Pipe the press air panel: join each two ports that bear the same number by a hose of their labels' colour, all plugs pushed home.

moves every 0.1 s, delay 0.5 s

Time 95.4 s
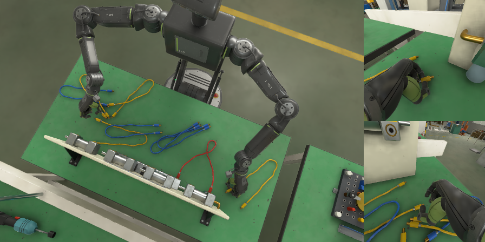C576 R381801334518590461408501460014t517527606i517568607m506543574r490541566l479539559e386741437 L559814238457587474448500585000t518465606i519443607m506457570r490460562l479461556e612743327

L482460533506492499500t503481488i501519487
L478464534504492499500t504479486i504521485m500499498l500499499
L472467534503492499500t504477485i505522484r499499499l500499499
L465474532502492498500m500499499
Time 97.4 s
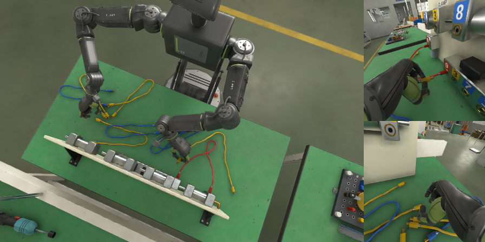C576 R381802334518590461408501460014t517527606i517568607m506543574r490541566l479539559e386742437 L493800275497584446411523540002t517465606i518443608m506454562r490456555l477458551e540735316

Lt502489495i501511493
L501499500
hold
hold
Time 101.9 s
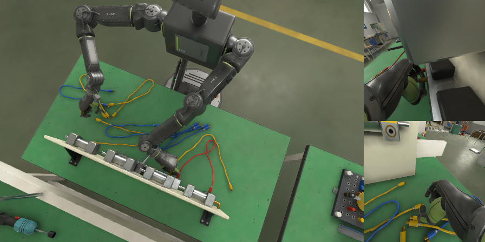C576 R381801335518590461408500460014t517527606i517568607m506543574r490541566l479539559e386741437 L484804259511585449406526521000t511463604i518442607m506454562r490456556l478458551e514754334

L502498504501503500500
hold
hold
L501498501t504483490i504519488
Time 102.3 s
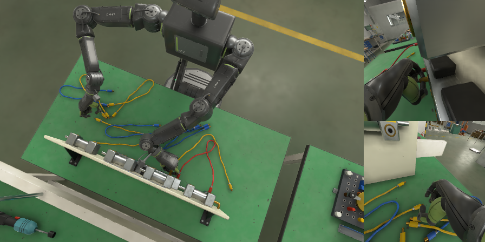C576 R381802334518590461408501460014t517527606i517568607m506543574r490541566l479539559e385741437 L485804259508586449408526529000t514463604i518442607m506454562r490456556l478458551e523752325

L501498500t501494497i501507497
Lt500501500i500499500
Lt500503500i499497500
L502496504t500505501i499496499
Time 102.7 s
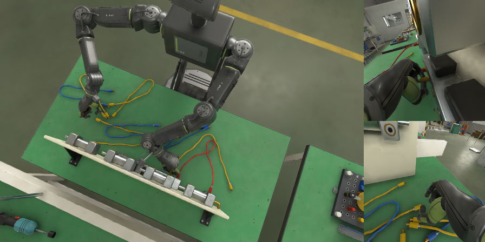C576 R381802334518590461408501460014t517527606i517568607m506543574r490541566l479539559e385741437 L485804260507586449409526532000t515464605i518442608m506454562r490456556l478458551e526751324

L504491510500499501500t501510501i499491499m500501505r500502503l500502504
L506480520502497504500t502508500m500501506r500501503l500501503
L510471527504495507500t502504500i499496500m500500506r500501505l501502506e521474486
Re500502499 L526470519506494510500t502500500m500500506r500501503l501500503e534463482
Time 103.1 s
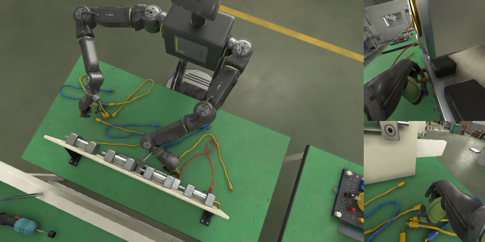C576 R381801334518590461408501460014t517527606i517568607m506543574r490541566l479539559e386741437 L485804260507586449409526532003t514465605i518440608m506454562r490456556l478458551e525751324

L543475507507493511500i500501500m500501505r501503504l500500503e547459482
Re500497498 L553481497506492510500m500501504r500502504l500500502e549462486
L555487493506492509500r500501503e548466492
L554488491504492508500r500500502l501500501e548470497
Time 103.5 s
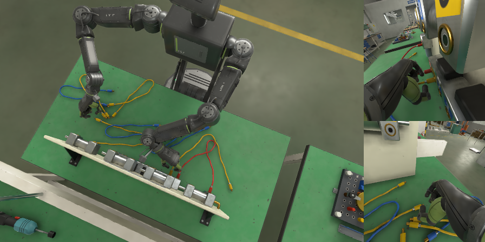C576 R381802334518590461408501460014t517527606i517568607m506543574r490541566l479539559e386741437 L487797267504588452406520529016t516475606i517432607m506455568r490458560l478460554e532745320

L553491491503492507500m500500501l501500501
L553493489502492505500r500499501
L554495488501492503500
L554497486499492502500l500501501
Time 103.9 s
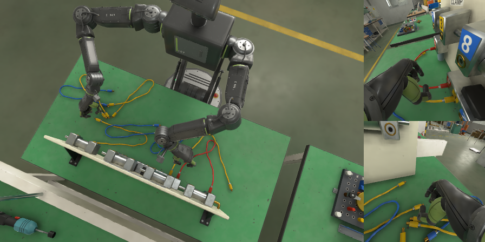C576 R381801334518590461408501460014t517527606i517568607m506543574r490541566l479539559e386741437 L507789267495591459402503519015t517474606i517432608m506456573r490460565l478460558e554728314

L552499486498493501500
L551501485497493500500
L551503485497492499500
L550507484496492497500
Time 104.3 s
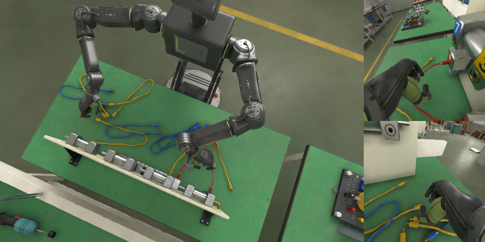C576 R381801334518590461408501460014t517527606i517568607m506543574r490541566l479539559e386741437 L529786263492592461400495508014t517474606i517432608m506456574r490460566l479460559e574724314

L545512483495493496500
L525523483495493496500
L503533484496494497500
L489539487497496498500
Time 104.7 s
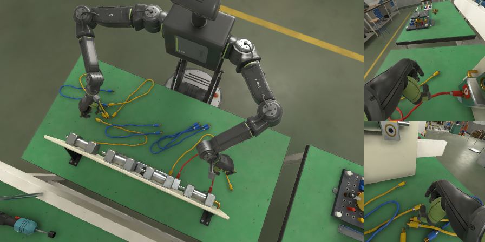C576 R381801334518590461408501460014t517527606i517568607m506543574r490541566l479539559e386741437 L552786256496590457400494497014t517474606i517432608m506456574r490460566l479461560e589725317

L486538490
L490530494
L496519496
L500508499
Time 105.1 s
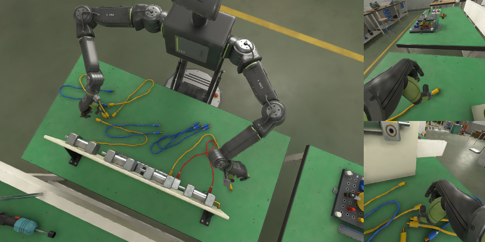C576 R381801334518590461408501460014t517527606i517568607m506543574r490541566l479539559e386741437 L563796248506587451401499487014t517474606i517432608m506456574r490460566l479461560e588731316

L501502501
hold
hold
L504504500
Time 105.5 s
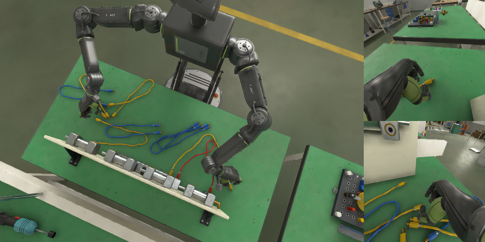C576 R381802334518590461408501460014t517527606i517568607m506543574r490541566l479539559e386741437 L559810244507586450401500485014t517474606i517432608m506456574r490460566l479461560e580739313

L508508499
L507511500
L503511501
L501510501
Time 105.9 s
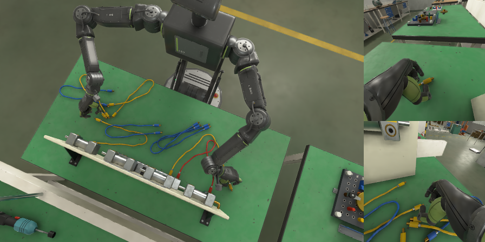C576 R381801334518590461408501460014t517527606i517568607m506543574r490541566l479539559e386741437 L559811244507586450401500485014t517474606i517432608m506456574r490460566l479461560e579740313

L501507500
hold
hold
Lt500500501
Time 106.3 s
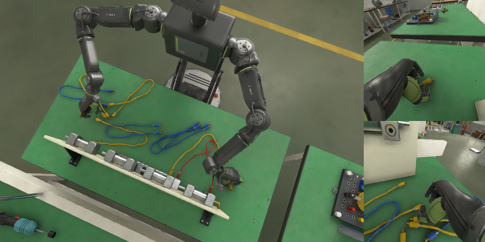C576 R381801334518590461408501460014t517527606i517568607m506543574r490541566l479539559e386741437 L561815244507587450401500485014t517474606i517432608m506456574r490460566l479461560e580742313

Li500500501
L500502501500499500500t500496501i500504501
L499502501500496500500t500495500
L498503501501493500500i500505500
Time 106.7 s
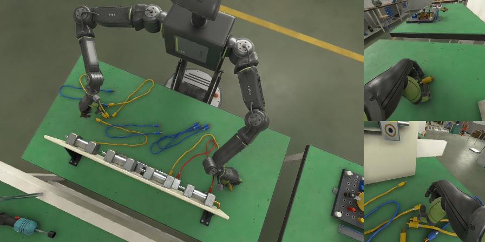C576 R381801334518590461408501460014t517527606i517568607m506543574r490541566l479539559e386741437 L561817243507586450401500485014t517474606i517433607m506456574r490460566l479461560e579743313

Li501505500
L499503501500498500500i501505500
Lt500499500i501504500
Lt499499501i500504501
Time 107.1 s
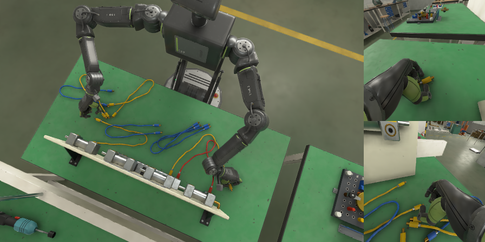C576 R381801334518590461408501460014t517527606i517568607m506543574r490541566l479539559e386741437 L561817244508586450401500483010t518471606i517435608m506456574r490460566l479461560e578744313

Lt500497499i500504499
Lt501487494i502513493m500500497r500500497l500499498
Lt502478487i504520486l501500497
Lt503476486i505521485m500500497r500500497l501499497
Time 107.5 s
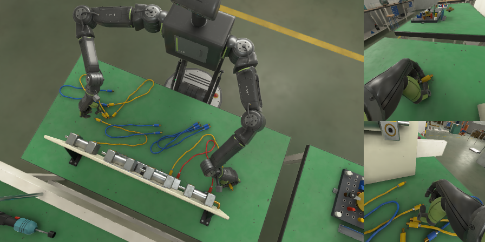C576 R381801334518590461408501460014t517527606i517568607m506543574r490541566l479539559e386741437 L561817244511586451402500478005t518468606i519440607m506456574r490460566l479461560e576744313

Li505521486m500500497r500500497l501499497
Lt503478487m500500497r500500497
Lm500500497r500500497l500500498
Lm500500497r500500497l500500498
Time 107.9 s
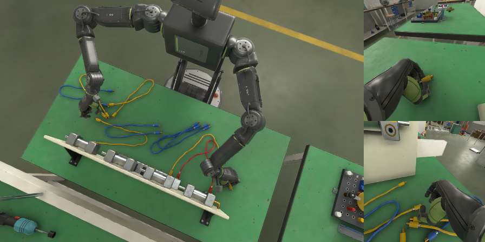C576 R381801334518590461408501460014t517527606i517568607m506543574r490541566l479539559e386741437 L561817244511586451402500478001t518465605i519443607m506456572r490459564l479461558e576745313

hold
R507498497 L501497501i505522485m500500497r500499497l500499498
R514498493 L502491502
R525498487 L504479504501502505500m500500497l500499498
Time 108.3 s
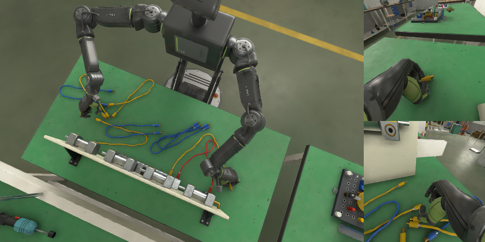C576 R381801334518590461408501460014t517527606i517568607m506543574r490541566l479539559e386741437 L560817244511586451402500478000t517464605i519442607m506456568r490460560l479460555e575745313

R534498482 L505469508503506513500t503482490i504518488m500499498r500499498
R540497479502498499500 L501462512505510518500t502486492i503515491m500499498l500499498
R544497477505494497500 L494459515507512520500t503484491i504517489m500499499r499499499l500499499
R544498475507492496500e506494459 L483461517507513518500t503482489i504519487r499499500
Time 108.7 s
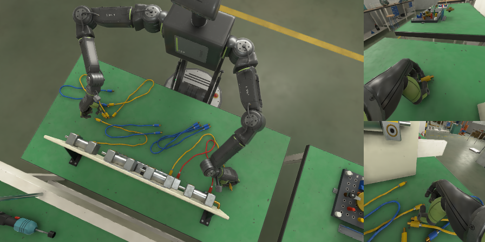C576 R383801332518590461408501460014t517527606i517568607m506543574r490541566l479539559e385741435 L560816244511586451402500478000t517464605i518442608m507456565r490459557l478459552e576743313

R543500474507492496500 L474465518507513516500t503479487i504521485
R542500475506492496500 L467470517506513513500t503478486i505522484
R543500475505491497500 L465471517505513510500t504478486
R544501476503491499500 L463472518504513508500t503480488i504520486
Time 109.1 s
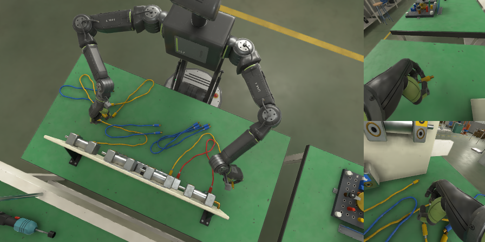C576 R400801323521591465410504457014t517527606i517568607m506543574r490541566l479539559e386742422 L559801249484589457403478490001t517464605i519442608m507455562r490458555l478458550e594733317

R544501476501492500500 L463474518503513507500t503485491i503517489m500499499r500499499
R544502476499492500500 L462475516501513507500t502489494i502513492l500500499e490490497
R543502476497491501500 L461475515500513507500t502491495i502511494e489490497
R543504476495491502500 L461476511501512507500l501500500e486491496
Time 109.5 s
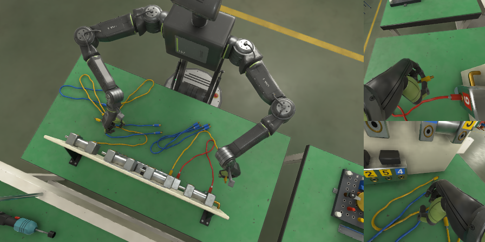C576 R419801312530593477417514446014t517527606i517568607m506543574r490541566l479539559e391740405 L545787256460587471409460506001t517464605i519442608m507455562r490457556l478458550e600729320

R543506476493492502500 L464478507501512507500t503490495m500501501
R540509477492492502500 L472483501501509506500
R536512480491493502500 L483490498500505503500
R527513486493495501500 L491495497500502501500
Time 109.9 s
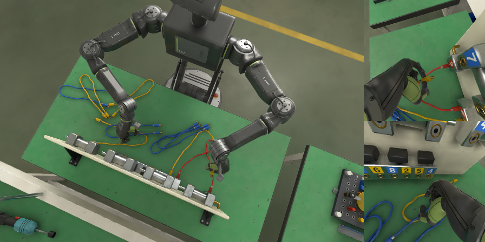C576 R438803301532593481424513436014t517527606i517568607m506543574r490541566l479539559e399741389 L528776263446582482416450522001t516465606i523443608m506454561r490457555l478458550e596724320

R515512493496497501500 L496498498
R505508498 L499499499
hold
hold
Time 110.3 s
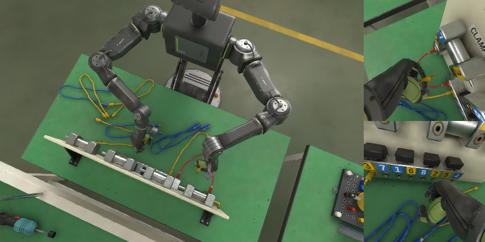C576 R456807290532591475432503427014t517527606i517568607m506543574r490541566l479539559e409746378 L515769264438578490424444532001t517465606i520443608m507455562r490457555l478457550e591722318

hold
hold
L499499501
R499499501 L498499502
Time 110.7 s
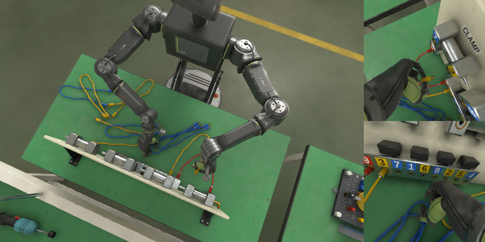C576 R460811288531591473434500425014t517527606i517568607m506543574r490541566l479539559e412750376 L515769263438578491424444532001t517465606i520443608m507455562r490457555l478457550e589722317

hold
R499499502
hold
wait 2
L497497493500498496500t504489495r500500501l500501501
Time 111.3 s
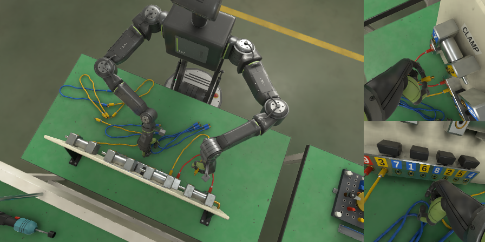C576 R460811288531591473434500425014t517527606i517568607m506543574r490541566l479539559e412750376 L514769263438578491424444532001t517465606i520443608m507455562r490457555l478457550e589722317

L494496486500496491500
L491496484500495489500
L491496486500495489500
L494497492499497493500
hold
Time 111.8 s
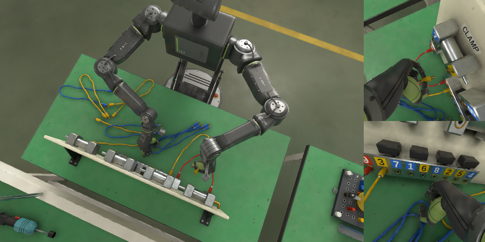C576 R460811288531591473434500425014t517527606i517568607m506543574r490541566l479539559e411750376 L514769263439578491423444532001t517465606i520443608m507455562r490457555l478458550e587722317

L502498501
hold
hold
hold
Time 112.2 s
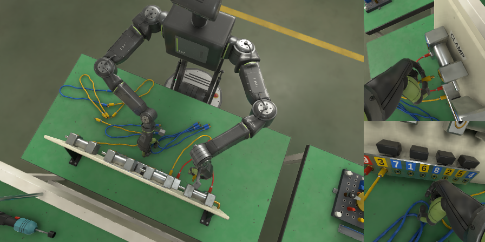C576 R460811288531591473434500425014t517527606i517568607m506543574r490541566l479539559e411750376 L511768256452587487414456526001t518465606i520443608m507455562r490457556l478458551e574720315

hold
hold
hold
hold
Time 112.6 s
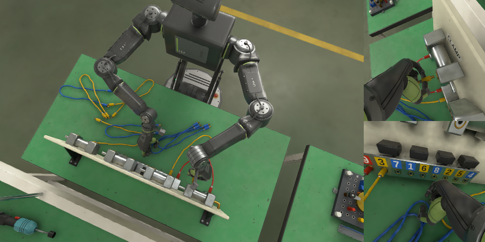C576 R460811288531591473434500425014t517527606i517568607m506543574r490541566l479539559e411750376 L512768255453587486414457526001t518465606i520443608m507455562r490457556l478458551e574720315

L498498501
L497498501
L497498500
L497498497
L497498495
L497499494
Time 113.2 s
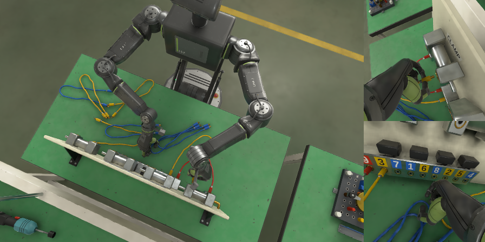C576 R460811288531591473434500425014t517527606i517568607m506543574r490541566l479539559e411750376 L511768255453587486414457526001t518465606i520443608m507455562r490457556l478458551e573720315

hold
Lt504488494i501512492
Lt504486493i501514491
Lt504483491i502516489
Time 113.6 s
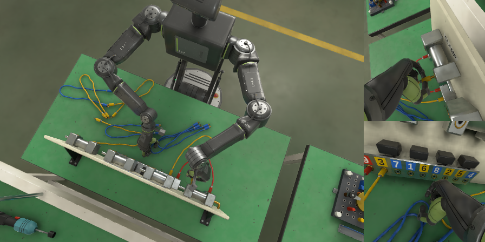C576 R460811288531591473434500425014t517527606i517568607m506543574r490541566l479539559e411750376 L510768254453587487414457526001t518465606i520443608m507455562r490457556l478458551e571720314

Lt504481489i504517488
L500499500t504479487i504519486
Lt504477486i504521484
Li505521485
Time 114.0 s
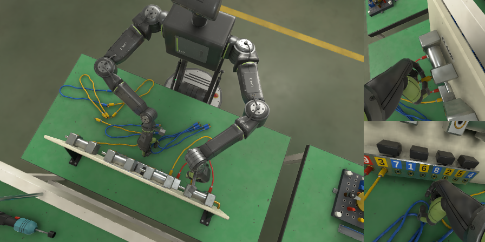C576 R460811288531591473434500425014t517527606i517568607m506543574r490541566l479539559e411750376 L509768253453587487414457526001t518465605i518443608m507455562r490457556l478458551e570720314

L500500498500499500500
L500501497
L499501496501498500500
L498500493501497499500
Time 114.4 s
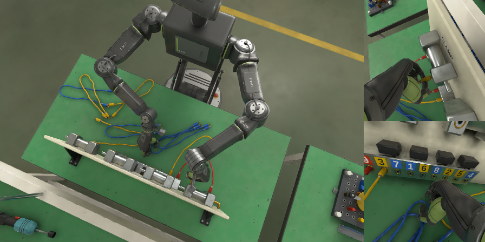C576 R460811288531591473434500425014t517527606i517568607m506543574r490541566l479539559e411750376 L509768253453587486414457526001t518465605i519443607m507455562r490457556l478458551e570720314

L497500491501497499500
L497500490501497499500
L496499489501497500500t505478486
L495499488501497500500
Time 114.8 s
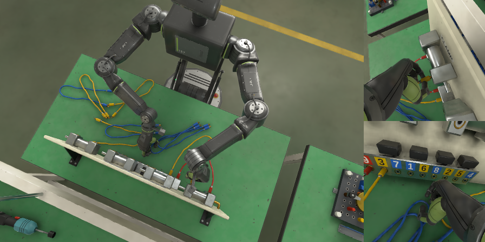C576 R460811289531591472434500425014t517527606i517568607m506543574r490541566l479539559e411750376 L509768252453587486413457525001t517464605i518443607m507455562r490457556l478458551e569720314

L494500490501498500500
L494499492500498500500
hold
hold
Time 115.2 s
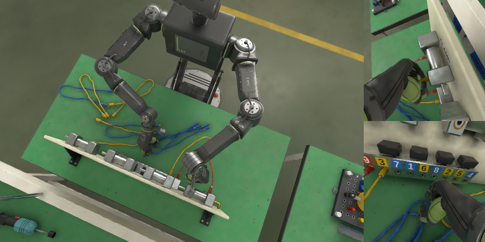C576 R460811289531591472434500425014t517527606i517568607m506543574r490541566l479539559e412750376 L509768250455588486412458520000t514464605i518442608m507455562r490457556l478458551e563721314

hold
L498499497498504501500
L500499502497507501500
L501499504498507501500
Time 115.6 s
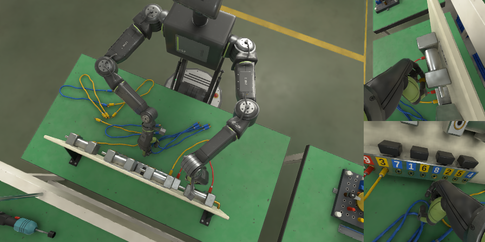C576 R460810289531591472434500425014t517527606i517568607m506543574r490541566l479539559e412750376 L509768249456588486411458516000t512463605i518442608m507455562r490457556l478458551e560721314

L501499505499505501500
L500498505
hold
hold
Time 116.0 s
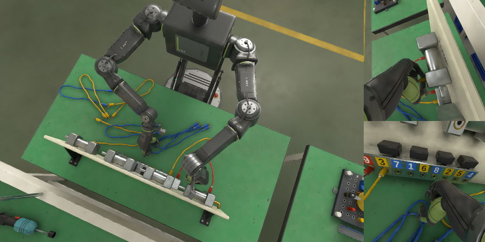C576 R460811288531591473434500425014t517527606i517568607m506543574r490541566l479539559e412750376 L509768250454588486412458522000t514463605i518442607m507455562r490457556l478458551e564721314

hold
hold
R497504497t500504500i500495500 L500498502t502488493i502512493
R495509493499499499500 L500498501t499500500i500501500
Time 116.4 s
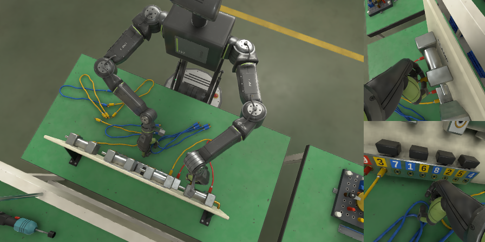C576 R460811288531591473434500425014t517527606i517568607m506543574r490541566l479539559e411750376 L509768250453587487413457526000t515464605i518442607m507455562r490457556l478458551e568720314

R497511495t500501499i500498499 L500499501t500502500i500498500
R499510499500500500500t501509496i502492496m500500498r500500498l500500499 L501499501t501504501i500496500
R500509501t500500499i501497499m500501500r500500499l500499500 L503496503t501509501i499491499m500501503r500501502l500501501
R500507501t501507497i502491497m500501498r500500498l500500498 L506491505t502510501i499491499m500501506r500502506l501503503
R500503501t500499501i500500501m500500501r500500501l500500501 L511481512501499501500t501505500i499495500r500501504l501502505
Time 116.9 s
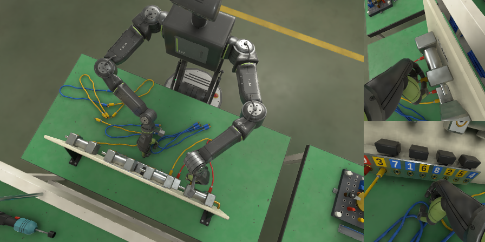C576 R459813286532591472435500424009t517529607i518565608m506543574r490541566l479539559e412751376 L509768250453587487413457526001t515465605i518442608m507455562r490457556l478458551e568720314

Rt500497502i499504502m500500502 L517474520502499502500m500500506r500503504
Rm500500502 L520476529501500501500t501499500m500500506r500502504
L518483533499500499500r500501505l500500502
L512491527m500500503
